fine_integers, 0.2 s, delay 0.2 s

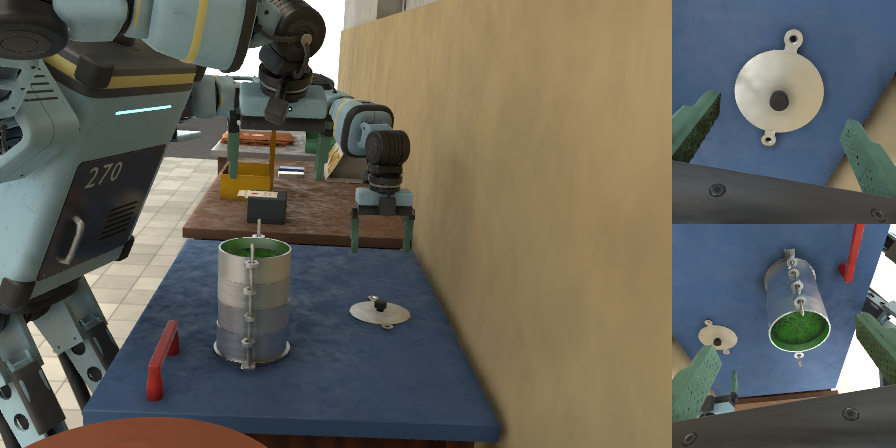R 467 -155 362, -17 32 -93, -87 -49 0, 110. L 525 298 136, 1 0 -100, 91 42 1, 98. Base. Camera 826 -1054 540, -27 93 -25, 95 30 6
46721,-15512,36202,-25175,14727,4652,11000,52542,29798,13567,16788,26418,108,9833,0,0,0

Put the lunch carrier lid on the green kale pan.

46775,-15548,36171,-25174,14728,4660,11000,53987,27341,7386,16831,26460,81,4973,-13,-20,3
